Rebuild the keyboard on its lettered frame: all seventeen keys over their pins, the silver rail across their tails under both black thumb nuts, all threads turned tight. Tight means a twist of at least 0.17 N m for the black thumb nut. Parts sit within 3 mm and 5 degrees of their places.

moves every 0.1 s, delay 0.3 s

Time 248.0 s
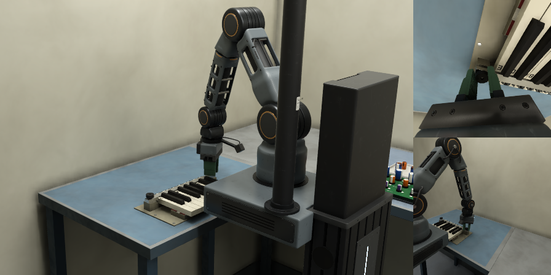C518 R505671697500600500469500405024e526543670

R500499500500561500500
R500499500500561500500
R500499500500561500500
R500499500500559500500
R500499500500545500500
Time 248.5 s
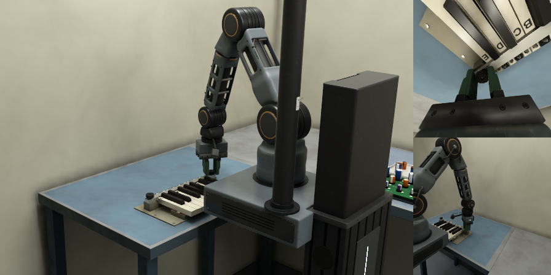C518 R505671697500600500402500482024e526543670

R500500500500489500500
hold
hold
hold
hold
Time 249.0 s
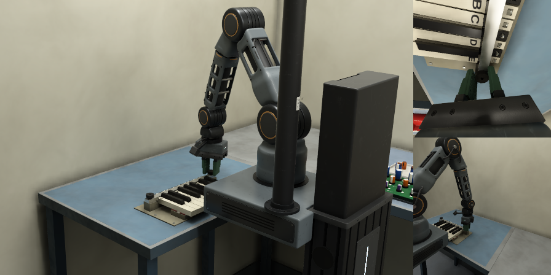C518 R505670697500600500404500528025e526543670

R500500500500500500490
hold
R500500500500501500500
R500500500500506500500
R500500500500511500500
R500500500500514500500
R500500500500514500500
R500500500500509500500
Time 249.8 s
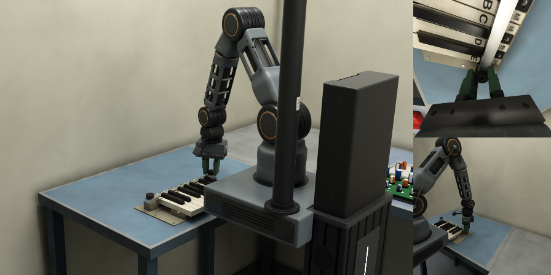C518 R505670697500600500404500528023e526543670

hold
hold
hold
hold
R500501500
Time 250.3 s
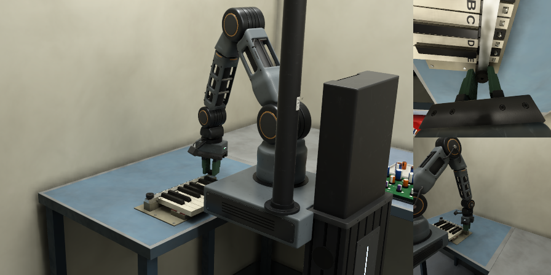C518 R505670697501600500410501543023e526543670

hold
hold
R500501500500506500500
R500501500500510500500
R500501500500509500500
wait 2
R500501500500501500510
hold
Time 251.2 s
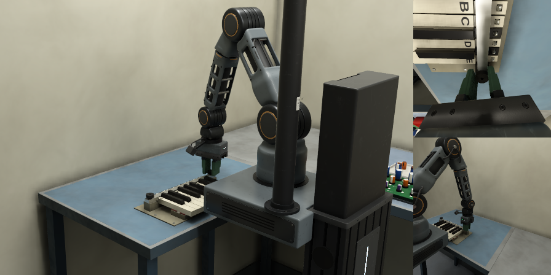C518 R505671697500600500414500551024e526543670

hold
hold
hold
hold
R500491500
